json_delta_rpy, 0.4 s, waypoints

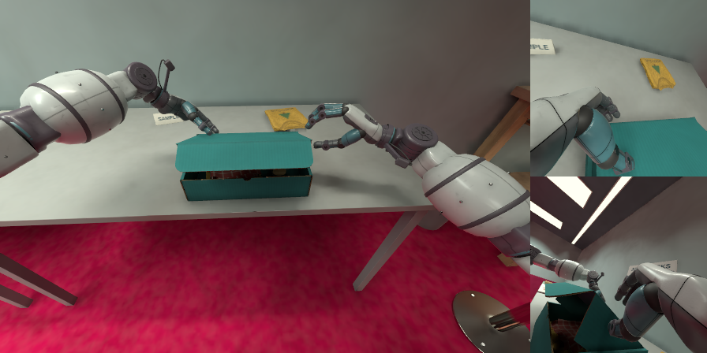R 765 -203 177, 29 82 -50, 38 38 84, 43, tips 21 27 153, 30 90 155, 6 90 154. L 922 130 114, -38 -70 -61, -86 3 51, 85, tips 23 -6 154, 30 -110 155, 6 -112 155. Base. Head -5 42. Camera 247 -7 490, 74 -7 -67, -9 -100 0

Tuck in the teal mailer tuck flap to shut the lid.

{"right": {"position": {"x": -24.5, "y": -30.1, "z": 21.3}, "rotation": {"roll": 1.7, "pitch": -11.0, "yaw": -6.4}, "grip": 0.43, "thumb": {"thumb_x": -0.1, "thumb_y": -3.9, "thumb_z": -0.1}, "index": {"index_x": 0.0, "index_y": 4.2, "index_z": 0.0}, "middle": {"middle_x": 0.0, "middle_y": 4.0, "middle_z": -0.1}}, "left": {"position": {"x": -0.3, "y": -0.3, "z": -1.3}, "rotation": {"roll": 0.1, "pitch": -0.2, "yaw": 0.0}, "grip": 0.77, "thumb": {"thumb_x": -2.8, "thumb_y": 6.0, "thumb_z": -1.6}, "index": {"index_x": 0.0, "index_y": -3.1, "index_z": -0.7}, "middle": {"middle_x": 0.0, "middle_y": -1.0, "middle_z": 0.0}}, "base": {"forward": 0.1, "left": 0.0, "turn_left": 0.0}, "head": {"pan": -0.1, "tilt": -0.1}}
